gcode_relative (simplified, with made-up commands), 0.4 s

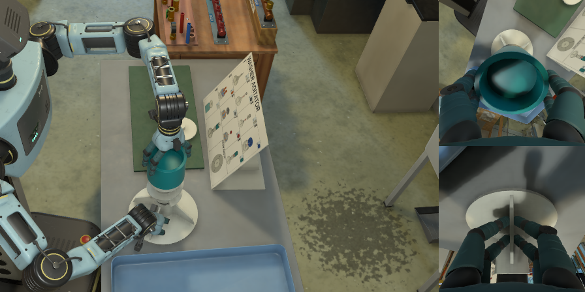R 462 -64 57, 10 46 -88, -98 21 0, 1, tips 19 -9 130, 19 8 131, -19 8 131, -19 -9 131. L 478 3 321, 0 0 -100, 73 68 0, 105, tips 19 60 131, 19 -61 131, -19 -61 131, -19 60 131. Base. Camera 589 -855 1516, 2 62 -79, 99 12 12

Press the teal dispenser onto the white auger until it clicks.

T1 G91 G1 X0.0 Y0.0 Z0.0 A0.0 B0.0 C0.0 S0.0
T2 G91 G1 X-0.4 Y0.0 Z0.2 A0.0 B0.0 C0.0 S111.7
T2 M100 (thumb) -0.8 18.2 -7.1
T2 M100 (index) 0.0 -16.8 -7.1
T2 M100 (middle) 0.0 -15.8 -6.6
T2 M100 (ring) 0.0 16.0 -6.7
